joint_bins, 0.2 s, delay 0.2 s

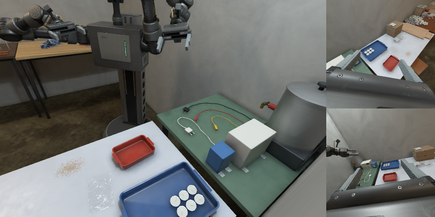R joints 98 45 -59 144 -44 -27 -44, 439 -43 429, 52 85 -7, 84 -53 -10, 110. L joints 160 -10 99 139 77 0 -51, 436 429 421, 87 3 -50, -8 -98 -20, 110. Torso joints 629. Base. Camera 1118 541 604, -80 -16 -58, -23 97 5

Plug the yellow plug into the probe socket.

129 127 128 128 128 128 128 255 131 143 137 131 116 121 118 162 128 128 128 128
